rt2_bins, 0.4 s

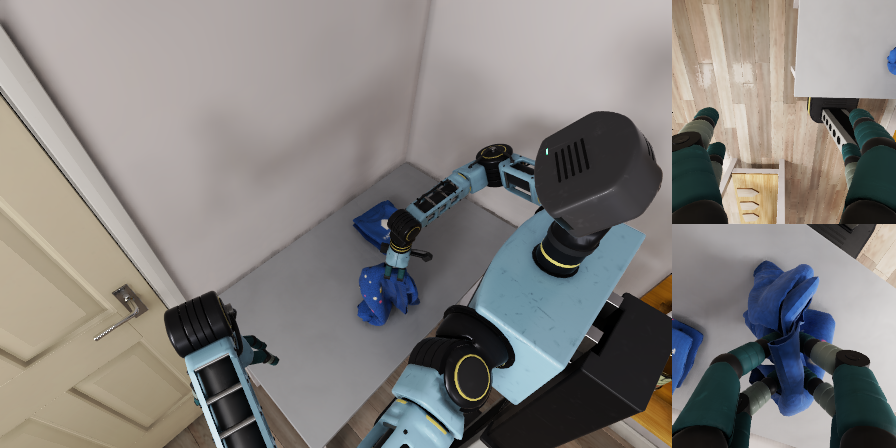R 373 -63 197, 0 0 -100, -48 88 0, 3, tips 18 -6 132, 19 13 132, -19 18 130, -19 -2 130. L 329 467 484, 0 0 -100, 0 -100 0, 112, tips 19 66 131, 19 -66 131, -19 -66 131, -19 66 131. Base. Camera 52 480 1146, 47 -44 -76, -70 -72 -2

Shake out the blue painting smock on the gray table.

0 128 129 149 128 128 128 255 128 128 128 128 128 128 128 128 128 128 128 128 127 128 148 128 128 128 0 128 128 128 128 128 128 128 128 128 128 128 128 128 128 128
